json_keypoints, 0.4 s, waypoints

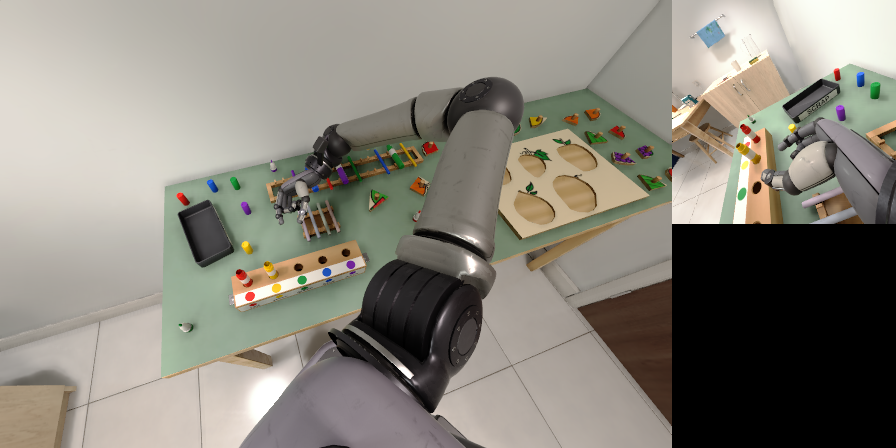R 367 -213 114, -60 73 -34, 80 51 -31, 19, tips 13 17 104, 13 61 105, 6 37 62, -9 34 55. Base. Head -48 58. Camera 95 -54 579, 35 -39 -85, -75 -66 0
{"arm": {"points": [438.8, -300.1, 153.9, 351.4, -222.6, 119.8, 382.9, -202.5, 107.5], "thumb": [12.8, 17.1, 104.2], "index": [13.2, 61.2, 105.4], "middle": [5.5, 36.8, 62.2], "ring": [-8.9, 34.0, 55.0]}, "base": [0.0, 0.0, 0.000], "head": [-0.846, 1.018]}

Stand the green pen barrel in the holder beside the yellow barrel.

{"arm": {"points": [409.5, -411.5, 184.9, 354.1, -314.9, 136.0, 385.8, -316.5, 112.9], "thumb": [12.9, 16.9, 104.3], "index": [13.2, 61.3, 105.4], "middle": [5.5, 36.8, 61.8], "ring": [-8.9, 34.0, 55.1]}, "base": [-0.1, 0.0, 0.000], "head": [-0.844, 1.017]}
